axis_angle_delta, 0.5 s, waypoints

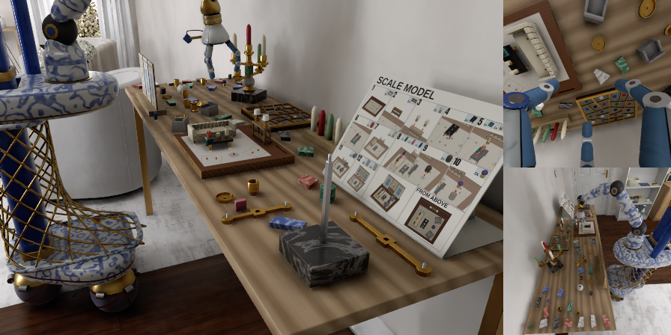R 540 -307 977, 12 1 -99, 73 68 9, 93, tips 0 -55 147, 48 27 147, -47 27 146. Base. Camera 87 -1626 1231, 36 84 -40, 92 -40 0

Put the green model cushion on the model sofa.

position: 5.3 7.7 7.1; rotation: 0.20 -0.14 -0.97 33.0; gripper: 9.4; thumb: 0.0 0.0 0.0; index: 0.0 0.0 0.0; middle: 0.0 0.0 0.0
base: 0.0 0.0 0.0
